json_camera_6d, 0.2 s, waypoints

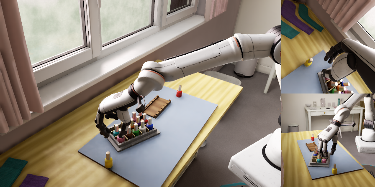R -103 151 974, -3 84 55, -98 -14 16, 34, tips 21 39 177, 34 93 178, 9 94 178, -14 57 94, -30 56 85. Camera 782, 3 -84 -54
{"arm": {"position": [-0.103, 0.151, 0.974], "rotation": [-0.210, 0.528, -0.823, -0.977, -0.139, 0.161], "gripper": 0.034, "thumb": [0.021, 0.039, 0.177], "index": [0.034, 0.093, 0.178], "middle": [0.009, 0.094, 0.178], "ring": [-0.014, 0.057, 0.094], "little": [-0.030, 0.056, 0.085]}}

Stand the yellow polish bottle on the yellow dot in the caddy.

{"arm": {"position": [-0.114, 0.177, 0.944], "rotation": [-0.201, 0.524, -0.827, -0.979, -0.138, 0.151], "gripper": 0.034, "thumb": [0.021, 0.039, 0.177], "index": [0.034, 0.093, 0.178], "middle": [0.009, 0.094, 0.178], "ring": [-0.014, 0.058, 0.093], "little": [-0.030, 0.056, 0.084]}}
